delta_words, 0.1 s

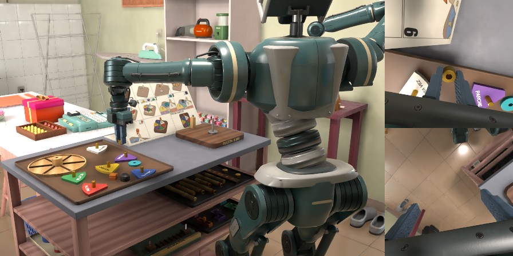R 474 280 1573, 0 100 0, -97 0 -26, 110. L -285 486 1497, 0 100 -1, 71 0 -71, 22. Base. Camera 530, 0 28 96, 100 1 0

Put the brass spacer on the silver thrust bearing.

R right 0 L right 48 up 18 away 7 tipaway 0 close 22 B500500500
